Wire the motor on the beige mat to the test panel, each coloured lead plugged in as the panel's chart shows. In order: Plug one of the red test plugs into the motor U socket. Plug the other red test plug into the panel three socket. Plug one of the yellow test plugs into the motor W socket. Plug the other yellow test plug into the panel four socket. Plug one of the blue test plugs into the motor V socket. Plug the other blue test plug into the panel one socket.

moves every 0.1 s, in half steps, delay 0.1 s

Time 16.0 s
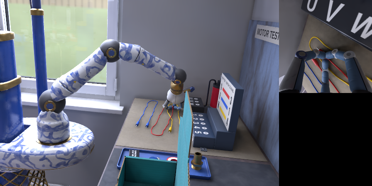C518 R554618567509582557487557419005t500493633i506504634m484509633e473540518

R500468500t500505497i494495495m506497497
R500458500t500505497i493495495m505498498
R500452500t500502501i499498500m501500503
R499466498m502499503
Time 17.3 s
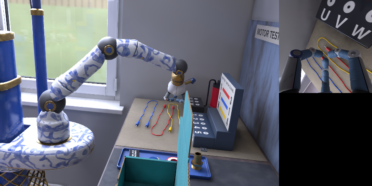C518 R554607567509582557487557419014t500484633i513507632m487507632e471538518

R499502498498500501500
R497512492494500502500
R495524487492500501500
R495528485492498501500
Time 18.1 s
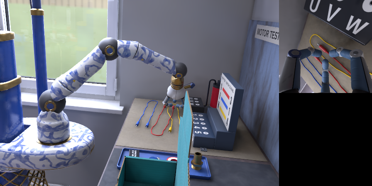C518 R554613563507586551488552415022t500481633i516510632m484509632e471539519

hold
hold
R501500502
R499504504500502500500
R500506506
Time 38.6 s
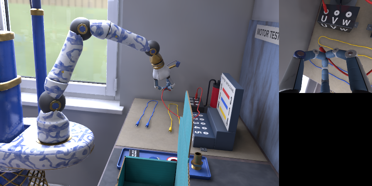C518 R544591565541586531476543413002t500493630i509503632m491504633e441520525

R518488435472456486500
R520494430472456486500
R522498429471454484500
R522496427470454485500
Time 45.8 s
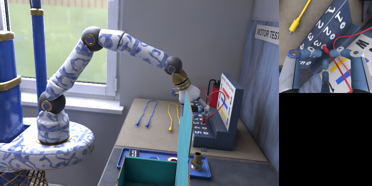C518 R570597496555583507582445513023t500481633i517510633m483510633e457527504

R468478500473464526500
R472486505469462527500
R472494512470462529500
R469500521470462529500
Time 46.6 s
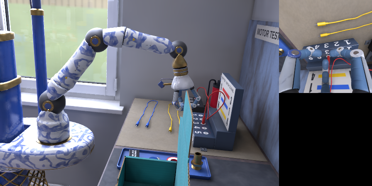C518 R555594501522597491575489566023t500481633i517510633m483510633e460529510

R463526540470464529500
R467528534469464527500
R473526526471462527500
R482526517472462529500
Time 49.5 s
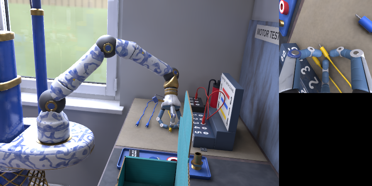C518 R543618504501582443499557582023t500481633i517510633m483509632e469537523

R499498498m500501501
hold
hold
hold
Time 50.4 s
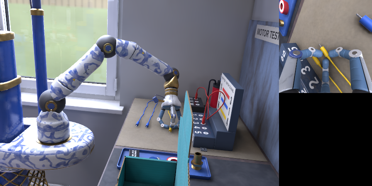C518 R543619503501582443499557582017t500484633i514508633m486508633e469537523

R499502498t500504500i495498500m505498500
Rt500504500i495498500m505498500
Rt500504500i499500500m505498500
Rt500501499i497499497m504499497
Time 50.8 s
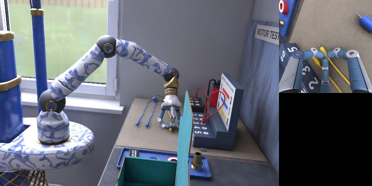C518 R543619503501582443499557582009t500488633i511506634m489506634e469537523

Rt500502498i494497495m506497494
Rt500501498
R500500500
R500494500i493497495m506498496
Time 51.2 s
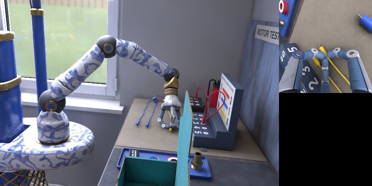C518 R543619503501582443499557582007t500490631i511506633m490505632e469537523

R500486500t500501500i492497495m507498496
R500478500t500503499i492496495m507497496
R500470500
R500458500m507497496
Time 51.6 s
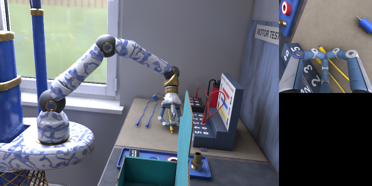C518 R543615503501582443499557582004t500490630i509505632m491504632e468536523

R500450500i494497496m506498496
R500464500t500501500
R499486498
hold
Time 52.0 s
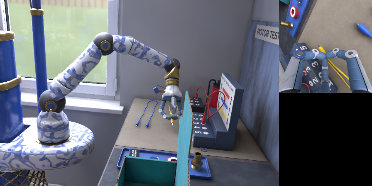C518 R543608503501582443499557582002t500492630i509504632m491503632e466534522

Rt500501500m506499496
R500496500502502499500m507498496
R501474502509512490500i493498496
R503450501517524482500t500501500
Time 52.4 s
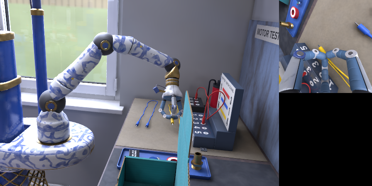C518 R543607503501583444501556583002t500492630i509504632m491503632e466534522

R504438507524532477500
R509438514527536474500i494498496
R515446525528538471500t500501500
R519458538528538471500
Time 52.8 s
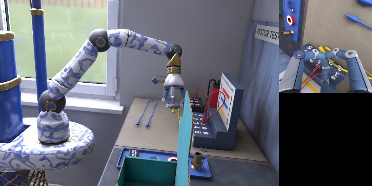C518 R544594506505591459530538587002t500492630i509504632m491503632e462530519

R525470549528538471500
R530480557530538471500i493497495
R535490564531538473500t500502500i492497495m508497495
R537496570531538473500t500503499i491496494m509497494
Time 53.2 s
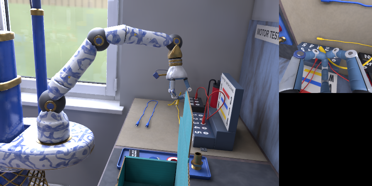C518 R550588517516596476560510579002t500492630i509504632m491503632e460529518

R537498572528538471500
R535496572528538471500
R536496574528538471500
R538498574528538469500m510497494
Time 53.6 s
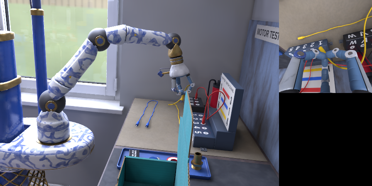C518 R559588533531595490579481558002t500493630i509504633m491503633e460530521

R544500580529538469500
R548500585530536471500
R545504571528536471500
R542508549528538469500
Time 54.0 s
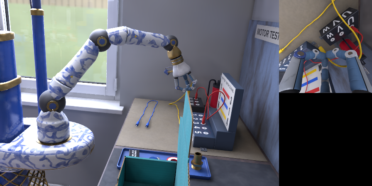C518 R567587549546589497585457531002t500493630i509504633m491503633e461531527

R541514526526534472500
R544524510521528476500
R541526503514518485500
R535522498
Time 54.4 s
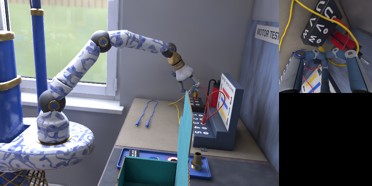C518 R578591556563578499578437498002t500493630i509504633m491503633e461533532

R522512497
R508504497499500498500
hold
hold
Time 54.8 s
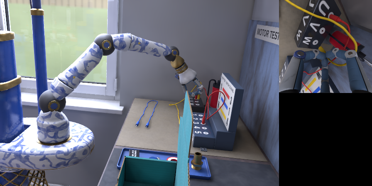C518 R582593556564577499576436496002t500493630i509504633m491503633e465536533

hold
R500500500
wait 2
R499508498
R499516498
R499516498
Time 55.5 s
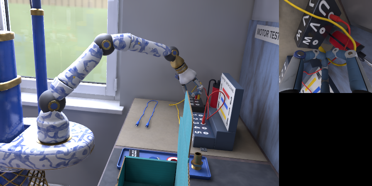C518 R582593556564576499576436496002t500493630i509504633m491503633e465536533

R500510500
R500508500
R498510501
R498508501
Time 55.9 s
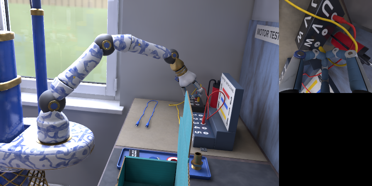C518 R582596556564576499576436496002t500493630i509504633m491503633e465536534

R500506500
R500508500
R500508500
R500508500
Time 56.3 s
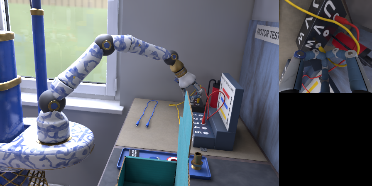C518 R582598556565576499576435496001t500493630i509504633m491503633e465536534

hold
hold
R500512500
R500520500
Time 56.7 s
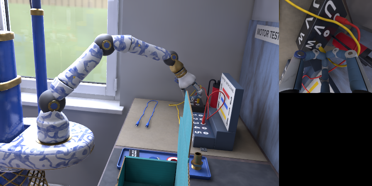C518 R582598556565576499576435496001t500493630i509504633m491503633e465536534

R500524500
R500528500
R503534501t500502499i490495494
R503538501
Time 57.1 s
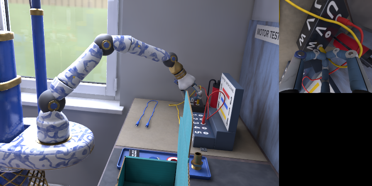C518 R582600556565576499576435496002t500494630i509505632m491505632e465536534

R502530499t500501500i491495495m508495495
Rt500499501i494496497m506496497
R504520499
R504510499t500498502
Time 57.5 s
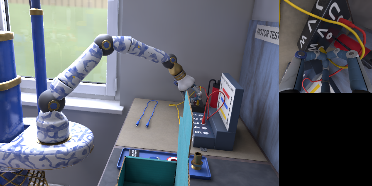C518 R582601556566575499575434496002t500495629i509507632m491506632e465537534

R504500499
R504494499
R502494499t500501500i492496496m507496496
R502496499
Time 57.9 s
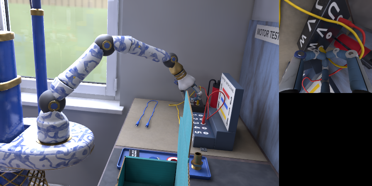C518 R582601556564576499576436496002t500493630i509505633m491504632e465537534

Ri491496495m508497495
Rt500503498i490496493m509497493
hold
Rt500500499i494499495m505499495
Rt500493501i502503498m498503498
Rt500489502i507506499m493506499
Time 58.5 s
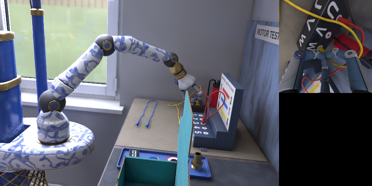C518 R582600556564577499576436496002t500492630i509503633m491503633e465537534

Rt500489503i508507501m492507501
Ri507505501
Ri503502501m497502501
Rt500500499
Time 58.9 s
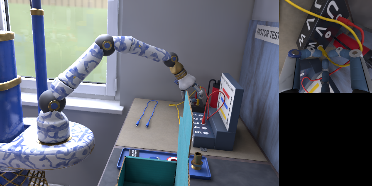C518 R582600556564576499576436496021t500481633i516509633m484509632e465537534

R498498501t500501500
R484492501
R468482500498498501500
R456472500491488505500
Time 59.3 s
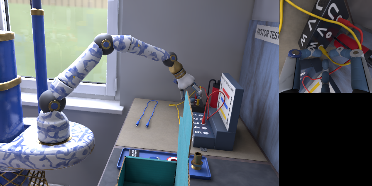C518 R580599556564576499576436497022t500481633i517510633m484510633e464536534

R453468499483478512500
R458470495477468519500
R467476490472462522500
R472484480470460523500
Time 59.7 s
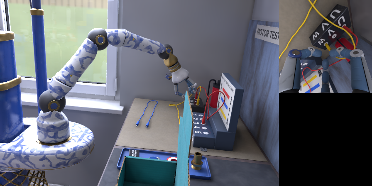C518 R571593556559581499580442515022t500481633i517510633m484510633e458530531

R474492469470458523500
R473498452470458523500
R474502441468460524500
R474504437468460524500
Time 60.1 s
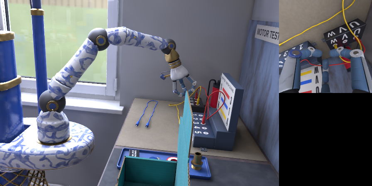C518 R564592547544590495576466555022t500481633i517510633m484510633e460530526

R477508440470458523500
R480510441469460521500
R481510443469460521500
R479510439468460524500
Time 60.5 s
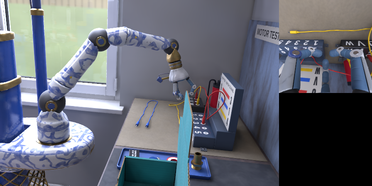C518 R559594534532594485559493580022t500481633i517510633m484510633e461530522

R477510434468460524500
R479514438469458521500
R479518439469458521500
R482520447469460521500
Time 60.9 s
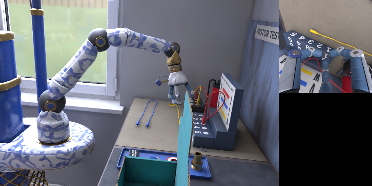C518 R554596520523593472530521593022t500481633i517510633m484510633e461530519

R487522456467460522500
R492526469467460522500
R497532478470460523500
R500540483469460521500
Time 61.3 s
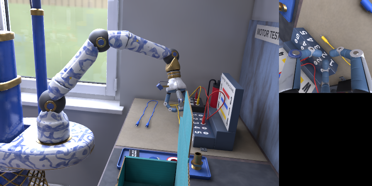C518 R552601511520589458501542591022t500481633i517510633m484510633e462530519

R503550484471462520500
R504548488481476513500
R504540488491490505500
R502522493
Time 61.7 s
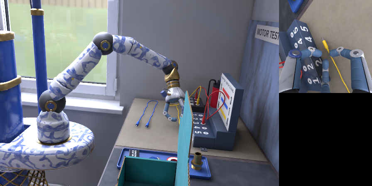C518 R552611507519582446472557577022t500481633i517510633m484510633e465533521

hold
hold
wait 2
R501502497
R502504493
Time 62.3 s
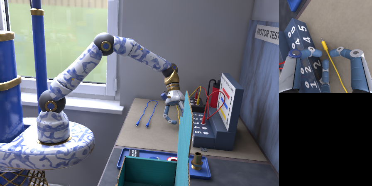C518 R552613507520582446471558577022t500481633i517510633m484510633e466534521

R501506491
R499506492502500499500
R499506492
R501506491
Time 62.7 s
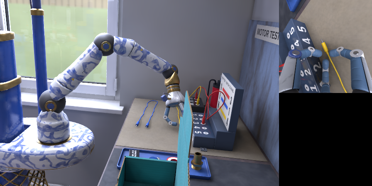C518 R553615505520582446472557577022t500481633i517510633m484510633e466534521

R501506491
R501506491
R499506492
R499506492
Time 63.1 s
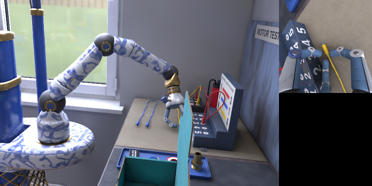C518 R553616503520582447472557577022t500481633i517510633m484510633e467534520

R502506493
R502506495
R503508497
R504508499
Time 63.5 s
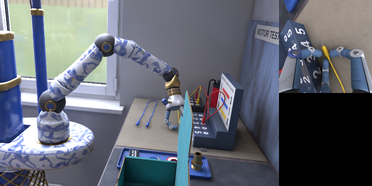C518 R553618502520582447471557577022t500481633i517510633m484510633e467535519

R506508498
R506508498
R500500500
R500498500i499500500
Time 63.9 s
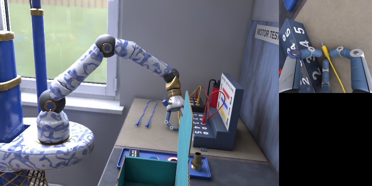C518 R554619502520582447471557577021t500481633i517509633m485509632e468536520

hold
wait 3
R501502497t500504499i496498500m503498500
Rt500505499i495498500m504498500
R502502499t500505500i495498500m504498500
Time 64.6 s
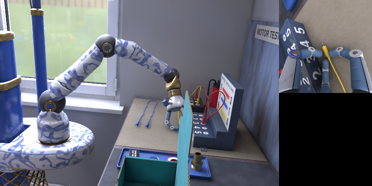C518 R554618502520582447472557577018t500483633i515508633m485508632e468536519

R500502500t500504500i495497500m504498500
Rt500504500i498499500m504498500
Rt500504500i500500499m502499500
Rt500500499i497499498m502500499
